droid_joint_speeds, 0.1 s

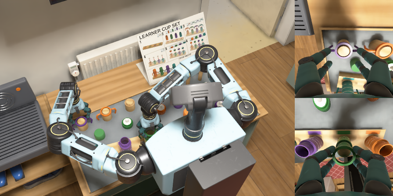R joints 99 9 -103 114 -86 76 24, 302 44 155, 0 0 -100, -17 -99 0, 39, tips 19 -27 131, 19 28 131, -19 30 131, -19 -28 131. L joints 95 45 -112 73 -81 73 -65, 560 309 111, 0 0 -100, -1 -100 0, 61, tips 19 39 131, 19 -38 131, -19 -38 131, -19 38 131. Torso joints 623. Base. Camera -357 349 1403, 54 -24 -81, -45 -89 -3

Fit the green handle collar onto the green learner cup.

[-0.05, -0.02, -0.06, -0.02, -0.07, -0.05, -0.03, 0.78, 0.000, 0.000, 0.000, 0.000, 0.000, 0.000, 0.000, 0.000, 0.000, 0.000, 0.000, 0.000, 0.00, 0.00, 0.00, 0.00, 0.00, 0.00, 0.00, 0.46, 0.000, 0.000, 0.000, 0.000, 0.000, 0.000, 0.000, 0.000, 0.000, 0.000, 0.000, 0.000, 0.000, 0.000, 0.000, 0.00]
